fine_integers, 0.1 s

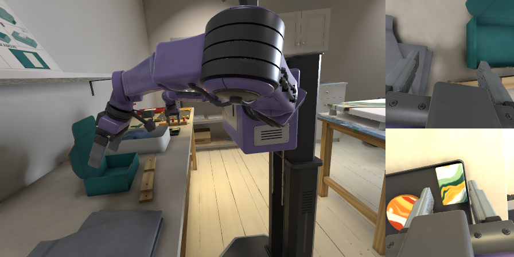R 380 -617 64, -4 -32 -95, -100 10 1, 58. L 535 188 176, 50 -12 -86, -15 -99 5, 94. Base. Camera 294 727 363, -3 -97 -25, -99 5 -9
38029,-61714,6388,19328,-21315,3078,5800,53477,18817,17590,29373,-1962,8086,9365,0,0,0

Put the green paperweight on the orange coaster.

37774,-63041,3367,19344,-21298,3122,5800,53487,18783,17576,29378,-1961,8081,9365,-3,0,-4
